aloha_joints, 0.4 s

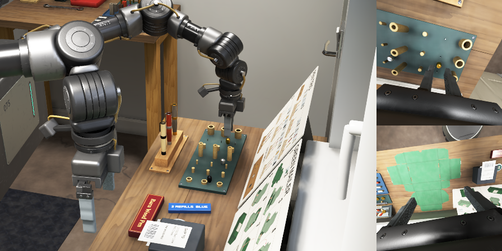R joints -20 146 30 92 -84 51 121, 458 -425 383, 0 0 -100, 0 100 0, 110. L joints 107 33 -130 68 -66 24 118, 622 410 61, 0 0 -100, 12 99 0, 24. Torso joints 672. Base. Camera 726 -1231 1022, -12 86 -50, 99 14 1
[1.864, 0.583, -2.274, 1.179, -1.154, 0.427, 2.054, 0.22, -0.356, 2.556, 0.524, 1.602, -1.462, 0.891, 2.106, 1.00, 0.672, 0.000, 0.000, 0.000]

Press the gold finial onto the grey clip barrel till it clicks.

[1.853, 0.583, -2.271, 1.179, -1.145, 0.418, 2.057, 0.22, -0.356, 2.556, 0.523, 1.602, -1.463, 0.891, 2.106, 1.00, 0.672, 0.000, 0.000, 0.000]
